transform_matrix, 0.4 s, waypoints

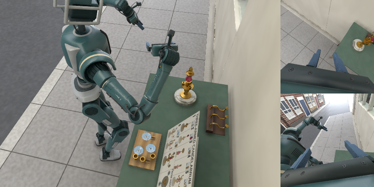R 369 -258 566, 17 91 -37, 98 -21 -7, 110. L 442 218 367, 58 -9 -81, -15 -99 0, 43. Base. Camera -14 -1093 1254, 21 62 -76, 94 -33 -2
right matrix: 0.137 0.976 0.170 0.369 0.347 -0.208 0.915 -0.258 0.928 -0.066 -0.367 0.566; gripper: 0.110
left matrix: 0.798 -0.148 0.584 0.442 -0.117 -0.989 -0.090 0.218 0.591 0.003 -0.807 0.367; gripper: 0.043
base: 0.000 0.000 0.000

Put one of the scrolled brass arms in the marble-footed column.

right matrix: 0.136 0.976 0.172 0.369 0.346 -0.209 0.915 -0.258 0.928 -0.065 -0.366 0.566
left matrix: 0.798 -0.147 0.584 0.441 -0.118 -0.989 -0.088 0.218 0.591 0.002 -0.807 0.367
base: -0.005 -0.037 0.258
